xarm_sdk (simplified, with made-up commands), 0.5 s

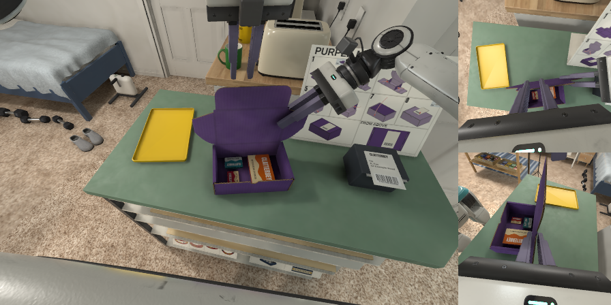R 544 -85 156, -13 69 -71, 98 18 -1, 15. L 539 34 292, 23 4 -97, 19 -98 0, 26. Base. Head 8 52. Camera 145 10 503, 61 8 -79, 13 -99 0
right.set_servo_cartesian([544.3, -85.1, 156.1, -179.3, -44.8, 100.0])
right.set_gripper_position(101)
left.set_servo_cartesian([538.9, 33.6, 292.3, 179.7, -13.5, 10.9])
left.set_gripper_position(171)
base.move(0.0, 0.0, 0.0)
head.move(7.5, 52.0)

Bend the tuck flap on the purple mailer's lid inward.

right.set_servo_cartesian([544.0, -85.2, 155.9, -179.2, -44.7, 100.0])
right.set_gripper_position(0)
left.set_servo_cartesian([549.1, 35.0, 261.0, 179.7, -13.9, 10.9])
base.move(0.2, 0.0, 0.0)
